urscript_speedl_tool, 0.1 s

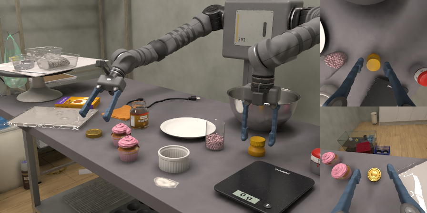R -230 390 1151, -35 63 -69, -89 0 45, 86. L 296 407 975, 0 100 0, 86 0 -51, 66. Camera 463, 0 30 95, 100 0 0

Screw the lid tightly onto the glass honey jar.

speedl(in_tool([0.000, 0.000, 0.000, 0.00, 0.00, 0.00]), a=5) # right
rq_move(78) # right
speedl(in_tool([0.006, -0.041, -0.112, 0.16, -0.01, -0.09]), a=5) # left
rq_move(119) # left
